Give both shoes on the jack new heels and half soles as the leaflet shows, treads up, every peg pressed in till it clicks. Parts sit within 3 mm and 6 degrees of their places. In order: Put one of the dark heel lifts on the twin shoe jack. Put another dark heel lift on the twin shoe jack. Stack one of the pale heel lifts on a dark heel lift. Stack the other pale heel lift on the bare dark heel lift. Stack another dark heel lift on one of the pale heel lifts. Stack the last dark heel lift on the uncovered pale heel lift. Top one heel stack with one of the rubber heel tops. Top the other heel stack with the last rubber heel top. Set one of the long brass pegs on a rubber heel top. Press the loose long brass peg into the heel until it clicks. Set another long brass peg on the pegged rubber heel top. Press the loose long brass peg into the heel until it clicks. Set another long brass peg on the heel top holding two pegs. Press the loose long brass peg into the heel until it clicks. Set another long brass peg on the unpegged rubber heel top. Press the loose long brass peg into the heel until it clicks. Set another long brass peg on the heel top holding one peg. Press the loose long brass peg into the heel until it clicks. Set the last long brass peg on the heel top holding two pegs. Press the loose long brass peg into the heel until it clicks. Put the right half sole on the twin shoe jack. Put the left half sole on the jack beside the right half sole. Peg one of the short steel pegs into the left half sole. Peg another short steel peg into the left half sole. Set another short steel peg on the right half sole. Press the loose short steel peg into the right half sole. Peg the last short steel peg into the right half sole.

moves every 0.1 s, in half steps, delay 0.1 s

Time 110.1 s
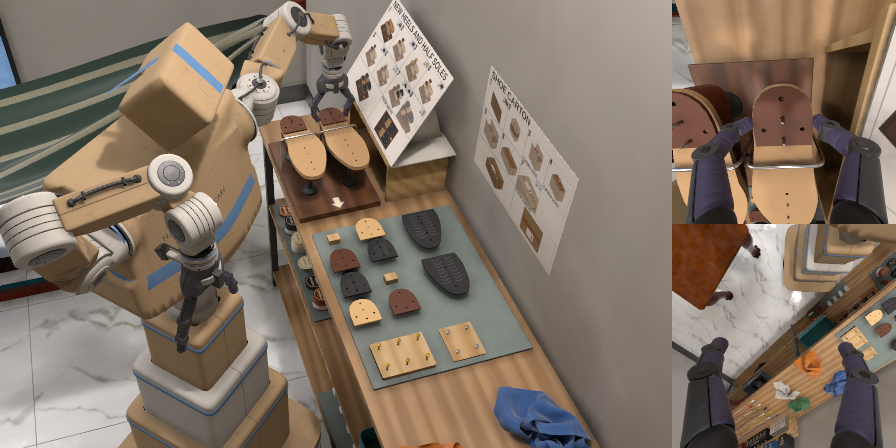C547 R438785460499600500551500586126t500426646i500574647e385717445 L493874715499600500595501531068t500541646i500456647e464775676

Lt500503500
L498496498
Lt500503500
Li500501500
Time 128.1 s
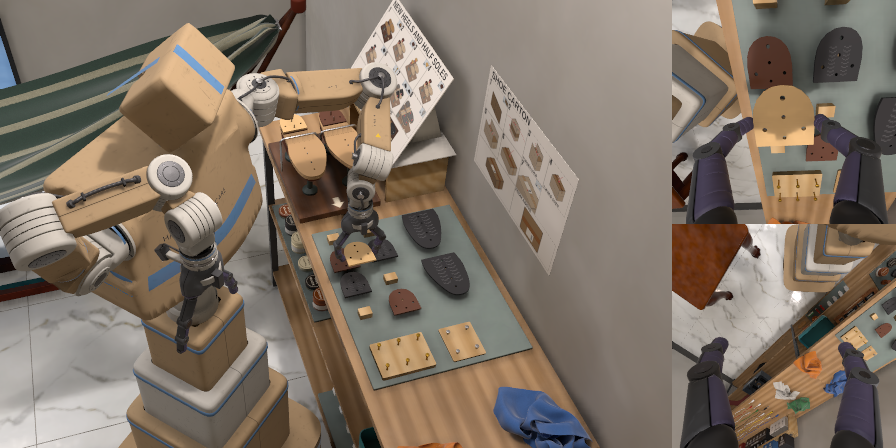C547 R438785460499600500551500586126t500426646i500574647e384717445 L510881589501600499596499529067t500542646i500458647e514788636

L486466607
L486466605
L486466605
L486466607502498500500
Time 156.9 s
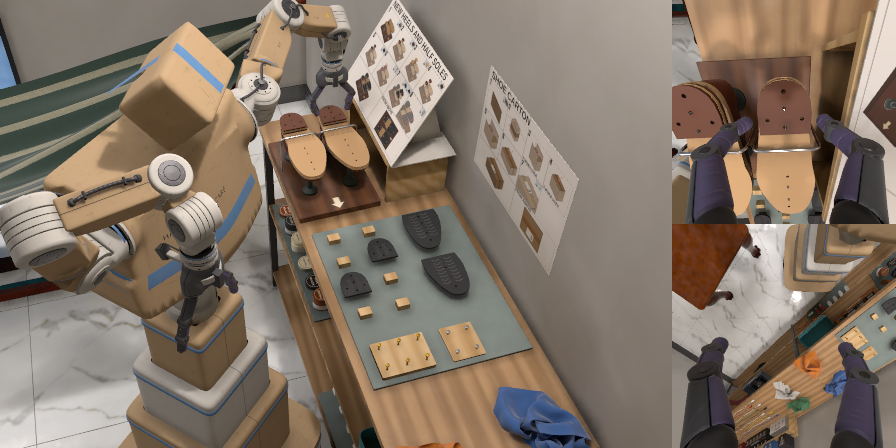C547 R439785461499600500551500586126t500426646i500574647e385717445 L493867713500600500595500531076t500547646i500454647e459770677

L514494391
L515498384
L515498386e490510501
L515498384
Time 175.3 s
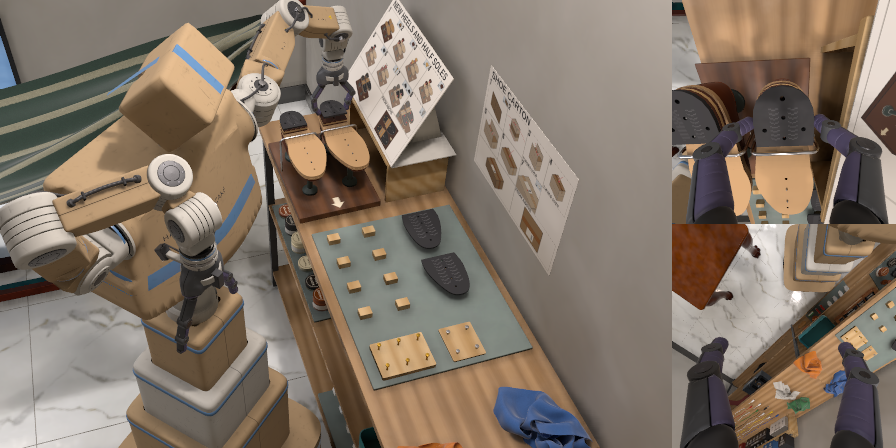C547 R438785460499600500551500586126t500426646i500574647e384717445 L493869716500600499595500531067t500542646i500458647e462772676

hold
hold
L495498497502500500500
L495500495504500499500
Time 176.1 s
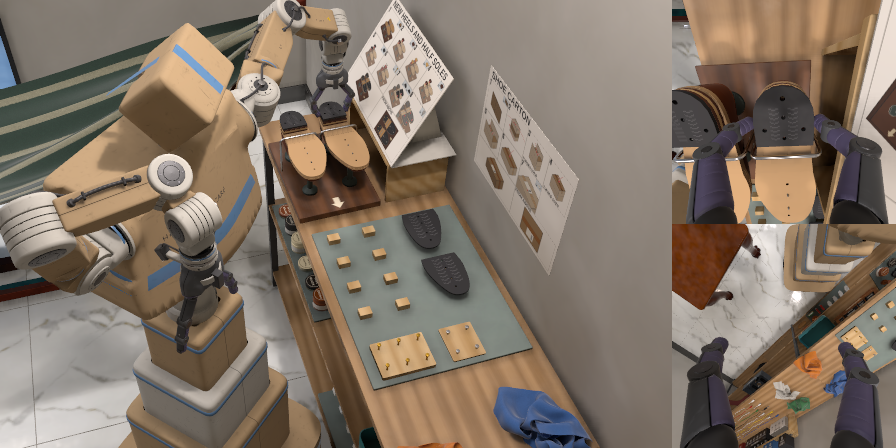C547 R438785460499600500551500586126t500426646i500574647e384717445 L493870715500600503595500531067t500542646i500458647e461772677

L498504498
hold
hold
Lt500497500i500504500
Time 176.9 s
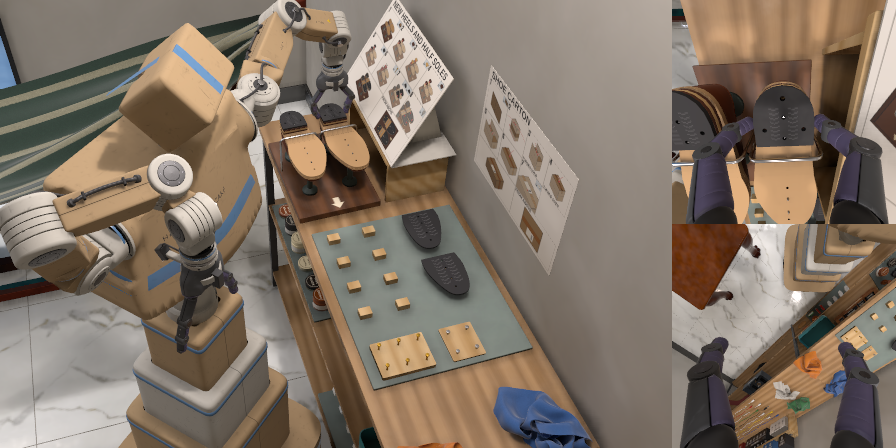C547 R438785460499600500551500586126t500426646i500574647e385717445 L493872715500600503595500531069t500543646i500458647e461773677

hold
Li500498500
hold
L498494500
L498476500
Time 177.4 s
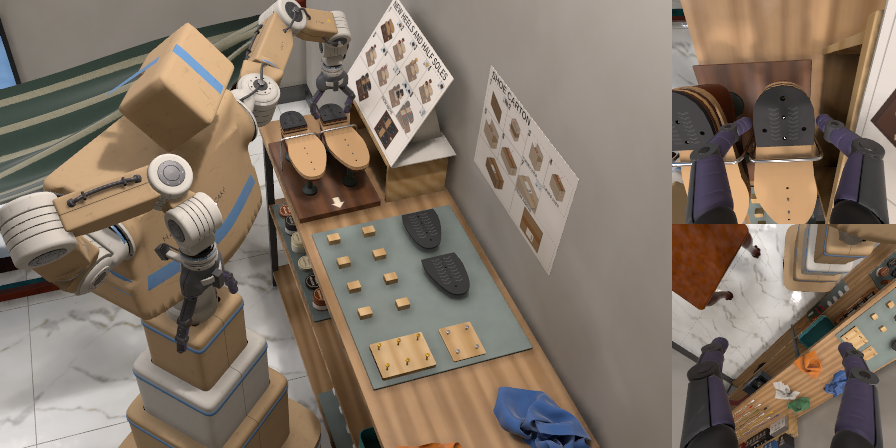C547 R438785460499600500551500586126t500426646i500574647e385717445 L493872715500600503595500531076t500546646i500454647e461773677

L498460498
L496464499
L496478499
hold
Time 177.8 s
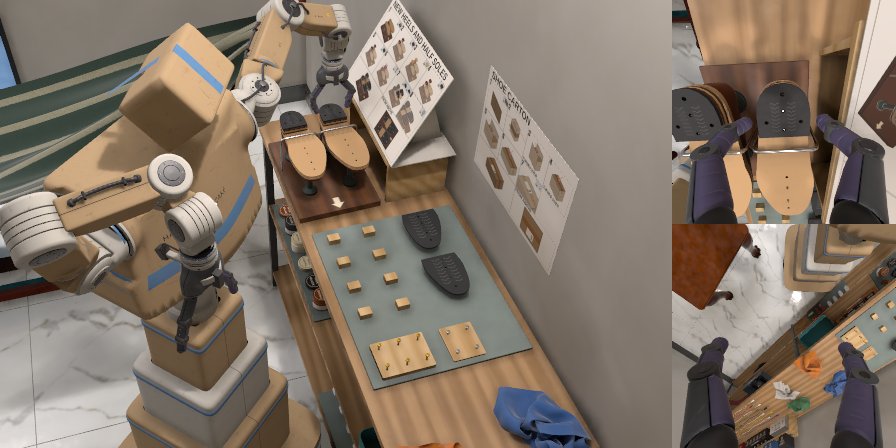C547 R438785460499600500551500586126t500426646i500574647e385717445 L493866715500600503595499531076t500546646i500454647e460769677

hold
hold
L498496498
L499496492t500494500i500506500
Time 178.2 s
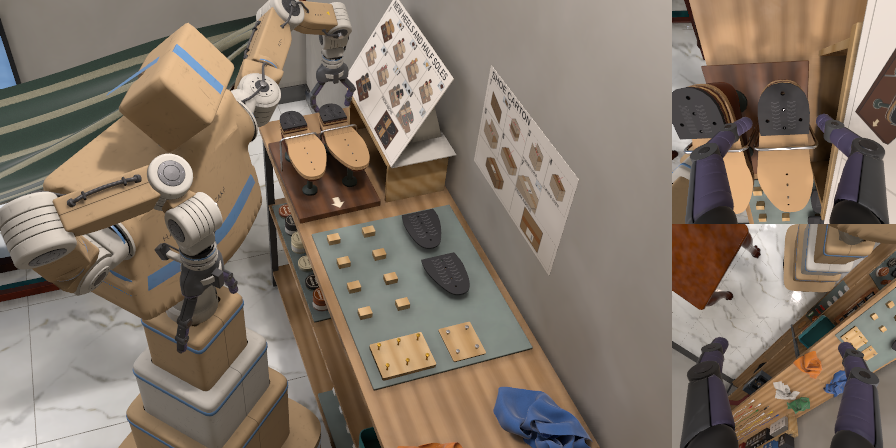C547 R439785460499600500551500586126t500426646i500574647e385717445 L493865715500600503595500531076t500546646i500454647e460769677

L504494459498496500500t500488500i500512500e480500503
L508492420496494499500t500488500i500512500
L512492395494492499500t500488500i500512500
L513494387494492499500t500488500i500512500
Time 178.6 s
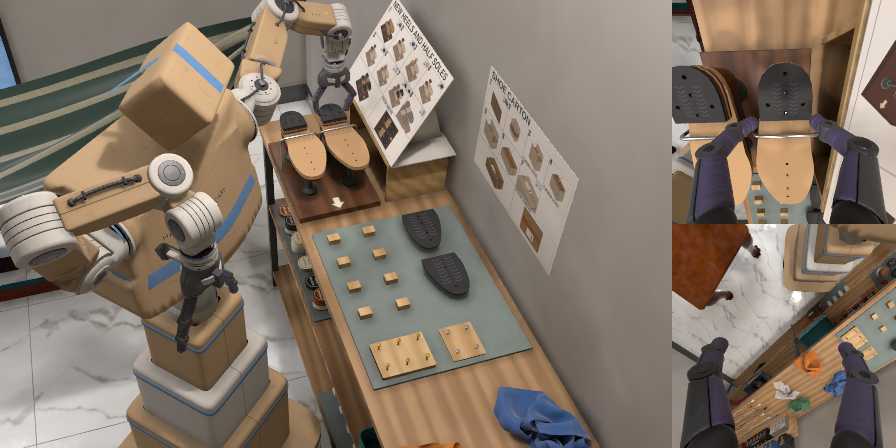C547 R439785461499600500551500586126t500426646i500574647e385717445 L494865707500600501594500533056t500536646i500463647e455768677

L515496384493490497500t500488500i500512500
L515498384493490497500t500489500i500512500
L513498387492492499500t500497499i500505499e496516503
L515498382492492499500t500497500i500504500
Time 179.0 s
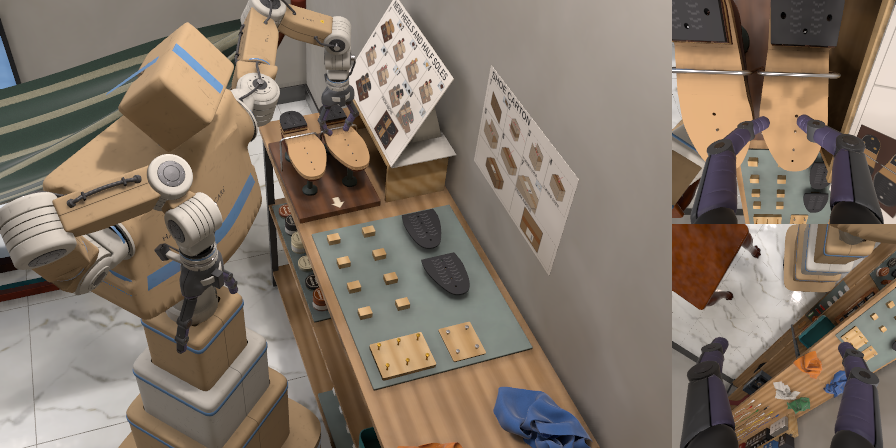C547 R438785460499600500551500586126t500426646i500574647e385717445 L497864684501600499592499539028t500522646i500477647e450768677

L515498384491492497500t500497499i500504499
L515498384493492497500t500495499i500506499
L517500384493492497500t500499500i500502500
L519502386492492499500t500498500i500504499e556524496
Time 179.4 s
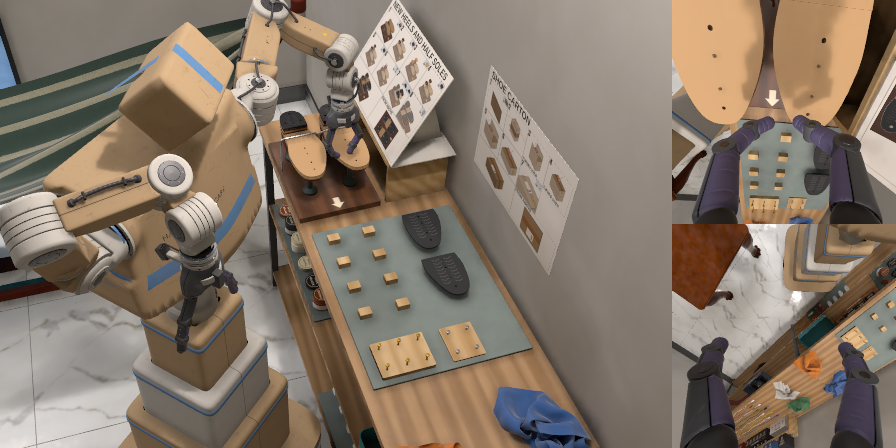C547 R438785460499600500551500586126t500426646i500574647e385717445 L501864660504600495590499545019t500518645i500482646e453771678

L522508390492490499500t500501501i500499501
L526512393493490497500
L530514392493492497500i500498501
L533516396493492497500t500501500
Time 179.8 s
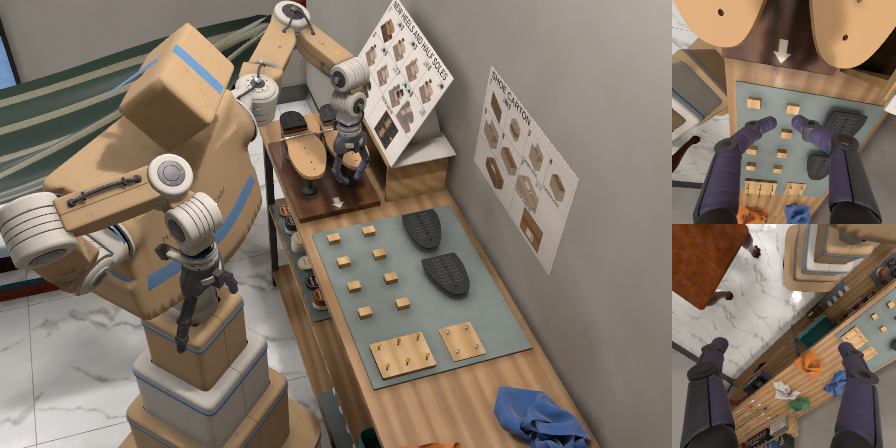C547 R439785460499600500551500586126t500426646i500574647e385717445 L506867636506599491586500550017t500517646i500483646e467776676

L535520398493492497500
L535520398493492497500
L535520398495492497500
L535520396495492497500
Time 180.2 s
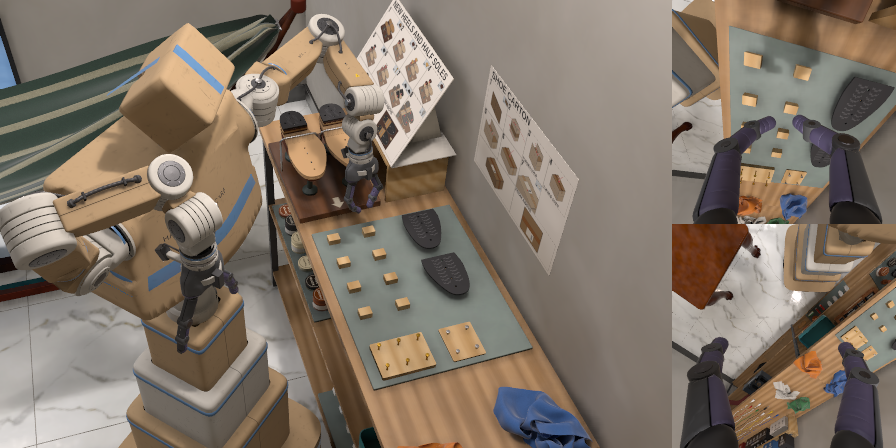C547 R439785460499600500551500586126t500426646i500574647e384717445 L514871614508599488583500555019t500518646i500483647e488780667

L535520400495490497500
L537520397495490497500e577518418
L537520397495492495500
L537520397495492495500
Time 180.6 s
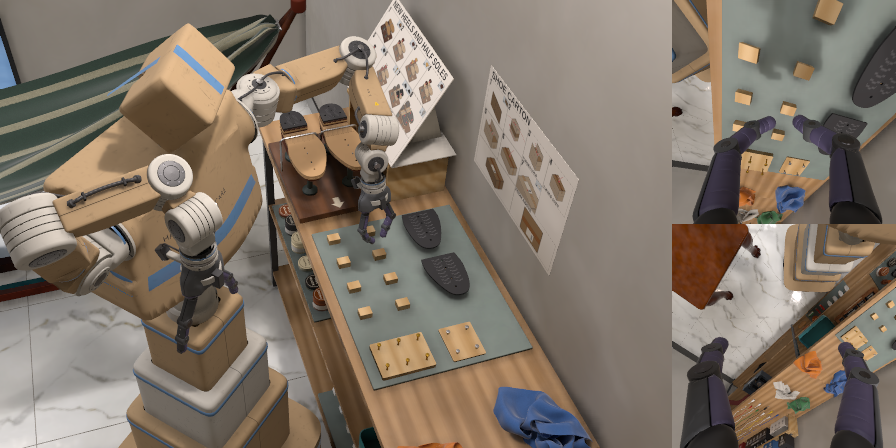C547 R439785460499600500551500586126t500426646i500574647e384717445 L523876592510598485579501561019t500518646i500483647e506785651

L533520400495492495500
L535520398495492495500
L535520398495492495500
L537520397495492495500
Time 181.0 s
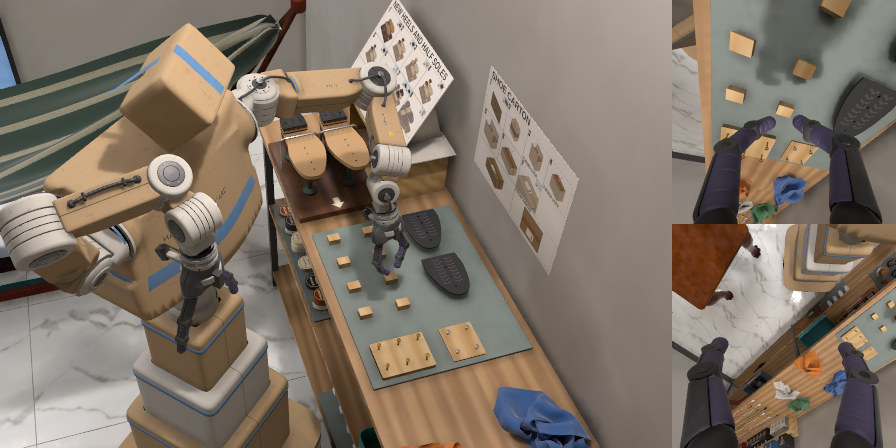C547 R439785460499600500551500586126t500426646i500574647e384717445 L531881571514598483576500565019t500518646i500483647e516790631

L537520397495492495500
L535520400495492495500e509518401
L536520402495492495500e503516398
L537520399495492495500
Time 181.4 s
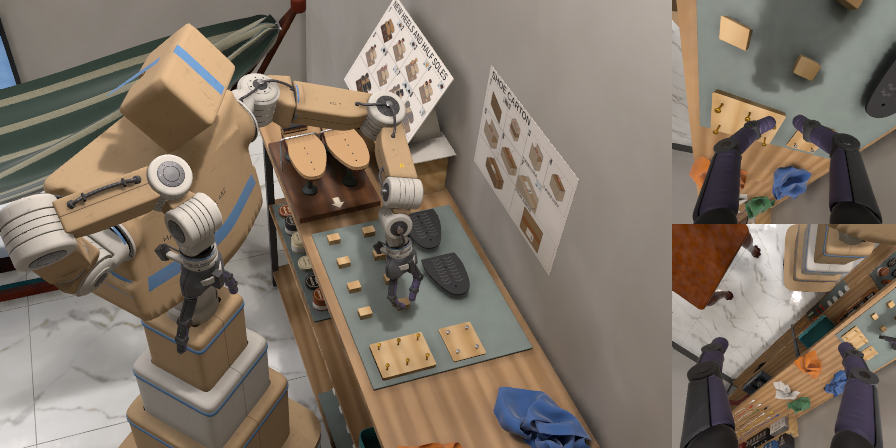C547 R438785460499600500551500586126t500426646i500574647e384717445 L539887549518597481572500570019t500518646i500483647e520795611

L537520399495492495500
L536518404495492495500
L524512434497494494500
L513506466
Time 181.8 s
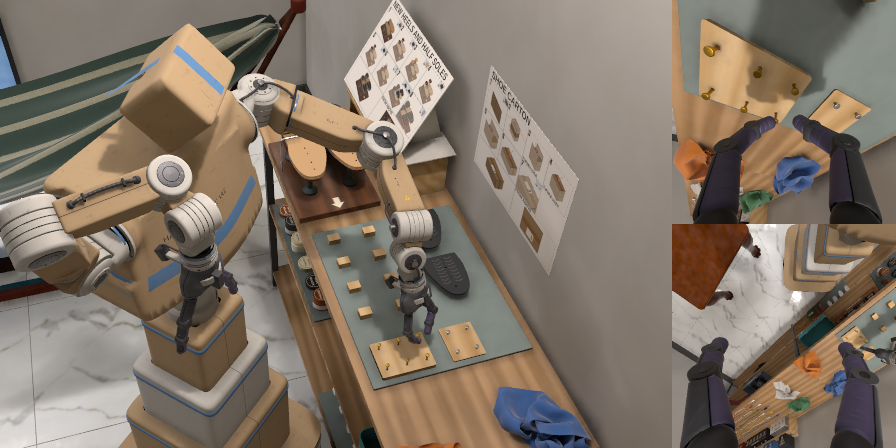C547 R438785460499600500551500586126t500426646i500574647e384717445 L547891527521596479568501574019t500518646i500483647e517799588

L506500489
hold
hold
hold
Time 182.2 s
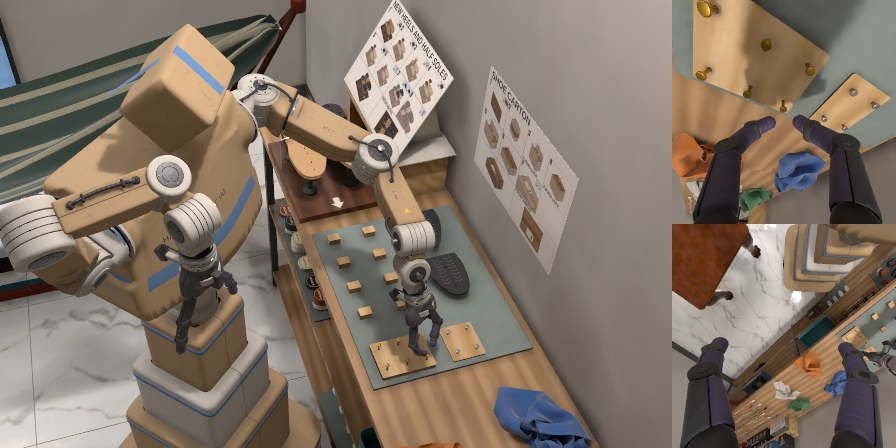C547 R438785460499600500551500586126t500426646i500574647e384717445 L549893523523595479567500574019t500518646i500483647e515800582

hold
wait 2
L497498505
hold
L499496504
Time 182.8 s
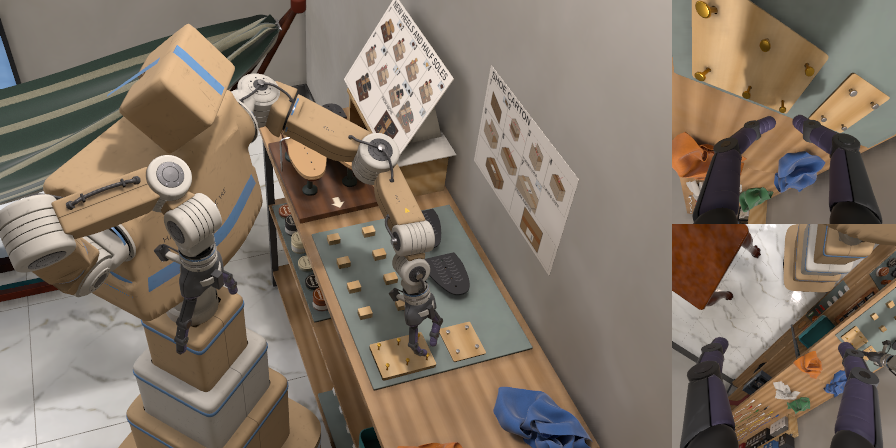C547 R438785460499600500551500586126t500426646i500574647e384717445 L549893523523595479567500574019t500518646i500483647e515800583

hold
hold
L498510500
L498522498
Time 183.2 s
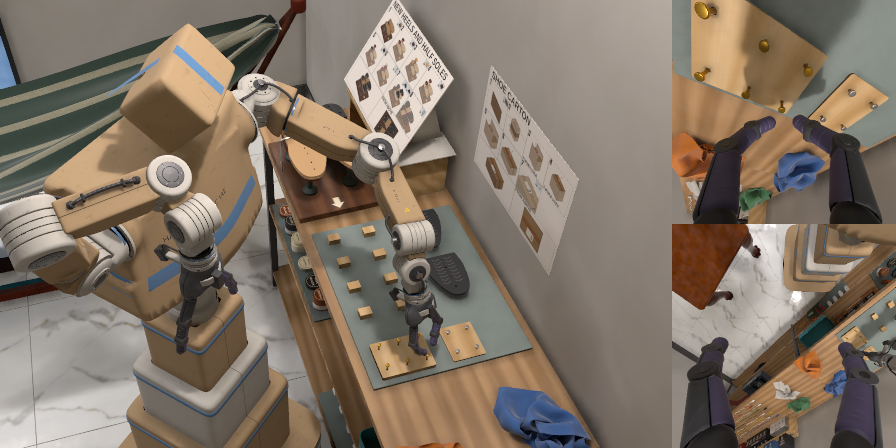C547 R438785460499600500551500586126t500426646i500574647e384717445 L549893523523595479567500574019t500518646i500483647e515800583

L498526498
L498522500
L498512502500498498500
hold
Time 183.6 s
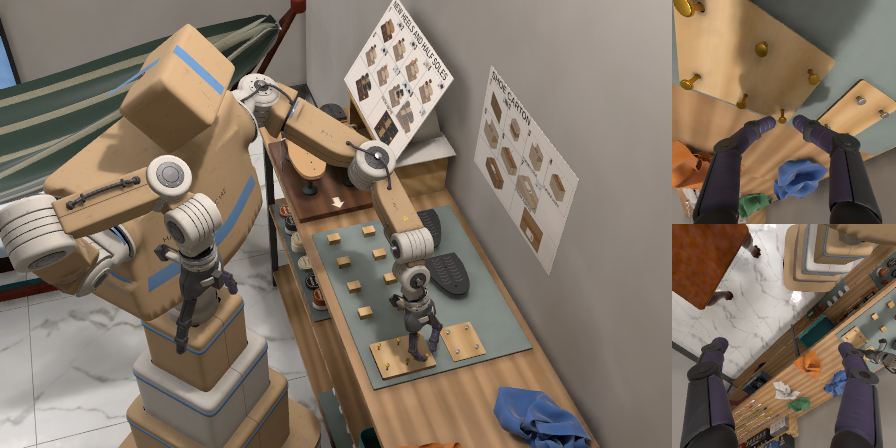C547 R438785460499600500551500586126t500426646i500574647e384717445 L549898523523595480567500575019t500518646i500483647e513803580

hold
hold
Lt500495500i500505500
L496498503
Lt500495500i500505500
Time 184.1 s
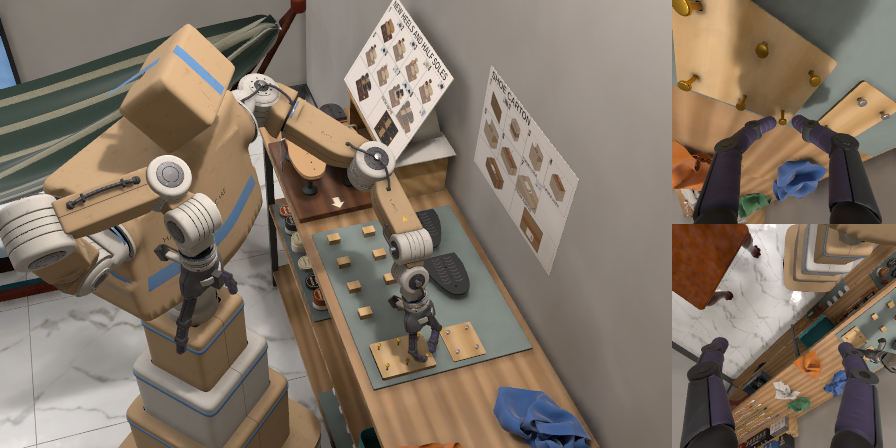C547 R438785460499600500551500586126t500426646i500574647e384717445 L549899522524595480566500575015t500516646i500485647e513804580

Lt500495500i500505500
Lt500495500i500505500
Lt500499500i500502499
Lt500497498i500507497
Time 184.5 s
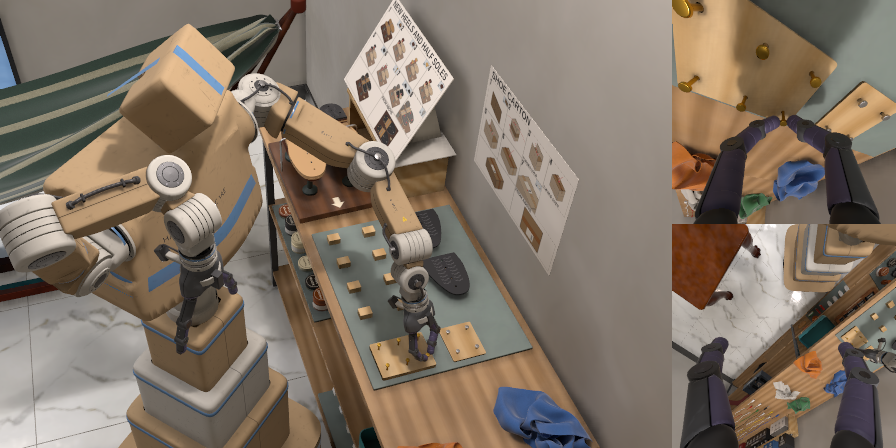C547 R438785460499600500551500586126t500426646i500574647e384717445 L549899523524595480566500575007t500511647i500488648e513804581

hold
Lt500495498i500507497
Li500507498
hold
